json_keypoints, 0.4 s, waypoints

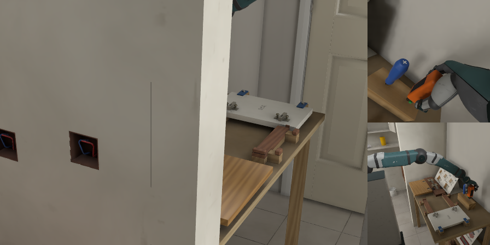R 58 -774 172, 0 -7 -100, -2 -100 7, 64, tips 15 7 124, 24 86 125, 6 87 125. Base. Camera 1769 135 825, -81 -43 -41, -48 88 2
{"arm": {"points": [58.1, -766.3, 291.8, 58.6, -732.4, 169.3, 56.9, -816.3, 174.9], "thumb": [15.1, 7.4, 124.4], "index": [23.7, 86.4, 125.3], "middle": [6.2, 86.5, 125.1]}, "base": [0.0, 0.0, 0.000]}

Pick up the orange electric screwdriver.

{"arm": {"points": [58.0, -765.4, 277.5, 58.6, -731.9, 154.9, 56.9, -815.8, 160.8], "thumb": [15.3, 7.1, 124.4], "index": [23.7, 86.7, 125.3], "middle": [6.3, 86.4, 125.1]}}
